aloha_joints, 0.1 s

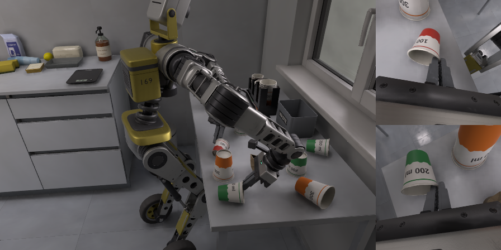R joints 56 102 -96 104 -72 83 -153, 131 -460 778, -51 32 -80, 55 84 -1, 4. L joints 66 -3 -103 93 -80 49 -56, 174 -187 775, -53 -46 -71, -65 76 -1, 4. Torso joints 354. Base. Camera -296 -1024 1431, 33 79 -51, 92 -40 -4
[1.144, -0.047, -1.799, 1.619, -1.391, 0.853, -0.970, 0.04, 0.986, 1.779, -1.678, 1.813, -1.265, 1.441, -2.662, 0.03, 0.354, 0.000, 0.000, 0.000]

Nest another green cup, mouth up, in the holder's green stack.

[1.147, -0.046, -1.796, 1.624, -1.390, 0.855, -0.967, 0.00, 0.988, 1.786, -1.672, 1.819, -1.264, 1.448, -2.660, 0.00, 0.354, 0.000, 0.000, 0.000]
